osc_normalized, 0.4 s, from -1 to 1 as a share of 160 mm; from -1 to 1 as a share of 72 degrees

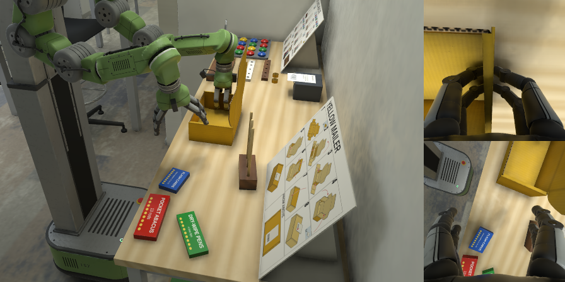R 473 -228 991, 7 31 -95, 93 33 18, 126, tips 19 -74 147, 18 74 146, -18 75 146, -18 -75 146. L 549 114 873, 1 1 -100, 0 100 1, 3, tips 19 2 143, 18 -17 142, -18 -17 143, -18 2 144. Base. Camera 737 -1127 1583, -15 80 -58, 98 19 2

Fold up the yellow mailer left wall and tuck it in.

[-0.001, 0.009, 0.001, -0.001, 0.000, 0.000, -1.00, 0.000, 0.000, 0.000, 0.000, 0.000, 0.000, 0.000, 0.000, 0.000, 0.000, 0.000, 0.000, -0.001, 0.008, -0.001, -0.001, 0.000, 0.000, 1.00, 0.000, 0.006, 0.005, 0.000, 0.004, -0.006, 0.000, 0.000, 0.000, 0.000, 0.000, 0.000, -0.012, 0.005, 0.000]
